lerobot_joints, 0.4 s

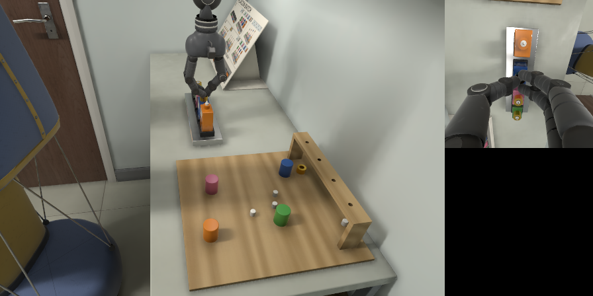R joints 126 1 -109 101 -65 33 -5, 633 200 125, -1 -1 -100, -96 -27 1, 0, tips 0 -9 174, 15 8 174, -15 9 174. Torso joints 534. Base. Camera 739 -586 531, -4 78 -62, 99 9 5
{"j1.pos": 126.5, "j2.pos": 0.7, "j3.pos": -109.3, "j4.pos": 100.7, "j5.pos": -65.0, "j6.pos": 32.7, "j7.pos": -5.1, "grip.pos": 0, "thumb_x.pos": 0.0, "thumb_y.pos": -8.8, "thumb_z.pos": 174.0, "index_x.pos": 15.2, "index_y.pos": 8.0, "index_z.pos": 173.8, "middle_x.pos": -15.2, "middle_y.pos": 8.6, "middle_z.pos": 173.7, "t1.pos": 534.4, "forward.pos": 0.0, "left.pos": 0.0, "turn_left.pos": 0.0}

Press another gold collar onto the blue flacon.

{"j1.pos": 127.6, "j2.pos": 0.9, "j3.pos": -109.3, "j4.pos": 101.0, "j5.pos": -64.9, "j6.pos": 33.3, "j7.pos": -5.0, "grip.pos": 30, "thumb_x.pos": 0.0, "thumb_y.pos": -33.5, "thumb_z.pos": 176.4, "index_x.pos": 15.2, "index_y.pos": 36.6, "index_z.pos": 178.9, "middle_x.pos": -15.2, "middle_y.pos": 36.4, "middle_z.pos": 178.8, "t1.pos": 533.5, "forward.pos": 0.1, "left.pos": 0.1, "turn_left.pos": 0.0}
